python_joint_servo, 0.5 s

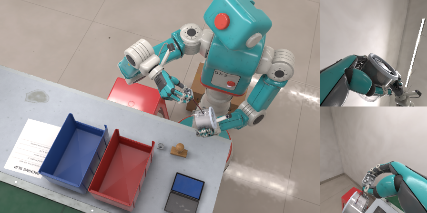R joints 86 41 -16 100 100 -80 57, 332 -90 474, -13 87 -48, 92 28 27, 19, tips 8 14 83, 17 43 84, 4 43 84, -6 28 37, -14 27 34. L joints 22 -2 -40 104 32 38 95, 321 -28 351, -11 -41 91, -92 -30 -24, 60, tips 10 4 82, 14 -67 82, 2 -65 84, -8 -65 81, -19 -69 67. Torso joints 328. Camera 759 -38 1228, -44 -13 -89, -33 94 3
right.servo_j([1.498, 0.710, -0.287, 1.744, 1.745, -1.398, 0.993])
right.gripper.move(0.019)
right.move_thumb(0.008, 0.014, 0.083)
right.move_index(0.017, 0.043, 0.084)
right.move_middle(0.004, 0.043, 0.084)
right.move_ring(-0.006, 0.028, 0.037)
right.move_little(-0.014, 0.027, 0.034)
left.servo_j([0.390, -0.027, -0.699, 1.815, 0.556, 0.660, 1.653])
left.gripper.move(0.060)
left.move_thumb(0.010, 0.004, 0.082)
left.move_index(0.014, -0.067, 0.082)
left.move_middle(0.002, -0.065, 0.084)
left.move_ring(-0.008, -0.065, 0.081)
left.move_little(-0.019, -0.069, 0.067)
torso.move(0.328)

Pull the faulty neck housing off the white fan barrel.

right.servo_j([1.456, 0.718, -0.281, 1.791, 1.737, -1.376, 1.005])
right.gripper.move(0.004)
right.move_thumb(0.014, 0.042, 0.072)
right.move_index(0.015, 0.031, 0.080)
right.move_middle(0.003, 0.029, 0.078)
right.move_ring(-0.006, 0.028, 0.036)
left.servo_j([0.390, -0.025, -0.700, 1.814, 0.556, 0.662, 1.654])
left.gripper.move(0.044)
left.move_thumb(0.011, -0.038, 0.076)
left.move_index(0.014, -0.046, 0.084)
left.move_middle(0.003, -0.046, 0.083)
left.move_ring(-0.008, -0.056, 0.081)
